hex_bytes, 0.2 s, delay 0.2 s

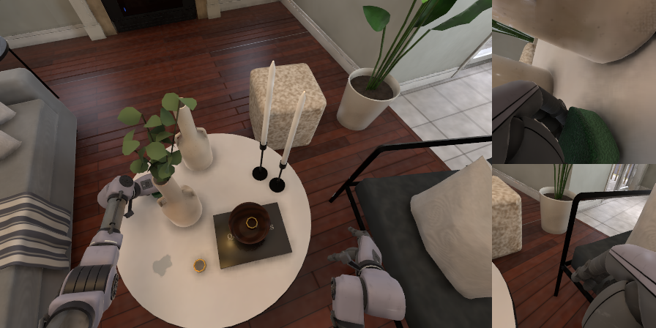R 300 703 124, -26 92 27, 75 1 66, 96, tips 15 -12 123, 26 105 124, 5 106 125, -16 106 122, -40 102 103. L -382 860 391, -18 88 44, -92 1 -39, 26, tips 16 -30 122, 23 -71 124, 5 -72 124, -13 -72 122, -33 -71 110. Base. Camera 877, 0 86 51, 100 0 0

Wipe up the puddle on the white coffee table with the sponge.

8008008008008008000008008008008008008008008008008008008008008008007BE82278F800800800B977FA83E80F8007DB8038007F0806800800800800800800800800800
